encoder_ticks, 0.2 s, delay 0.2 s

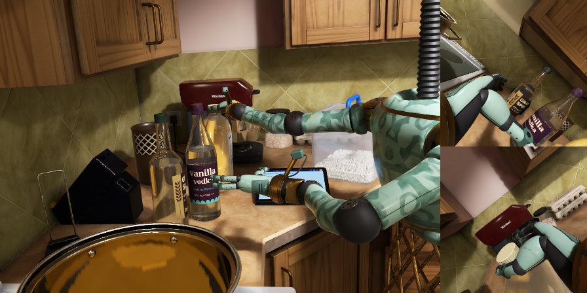R joints 76 28 -125 31 69 -28 149, 486 -655 1200, 77 -63 -10, -64 -77 0, 38, tips 12 5 105, 13 74 105, 5 38 58. L joints 69 17 85 104 -27 54 7, 455 -121 1120, 31 -95 0, -95 -31 0, 81, tips 13 31 89, 18 -110 90, 4 -110 91. Torso joints 786. Camera 514 840 1448, -2 -97 -26, -100 4 -7
2918,2367,626,2397,2831,1725,3746,38,12,5,105,13,74,105,5,38,58,2829,2237,3011,3228,1737,2667,2132,81,13,31,89,18,-110,90,4,-110,91,786

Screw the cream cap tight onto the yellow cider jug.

2915,2338,684,2464,2867,1776,3649,39,13,4,105,13,74,105,5,37,62,2829,2237,3011,3229,1737,2667,2132,81,13,32,89,18,-110,89,4,-111,92,786
